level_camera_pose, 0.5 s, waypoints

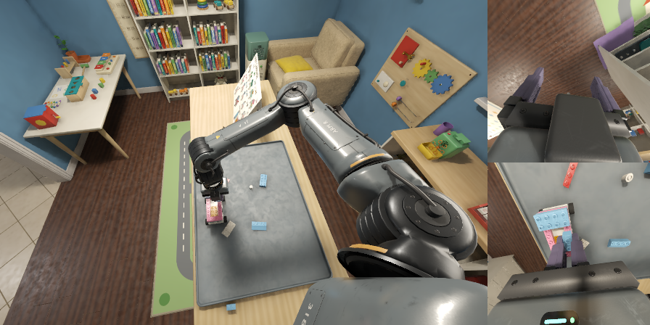R -104 696 274, 0 100 0, 99 0 13, 15. L -390 735 -542, 0 100 0, 58 0 82, 94. Base. Head -55 58. Camera 832, 0 85 53, 100 0 0
R474674319500600500599500513015 L403684114500600500558500582094 B500500500 E500500

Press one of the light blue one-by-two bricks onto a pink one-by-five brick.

R474676319500600500599500513000
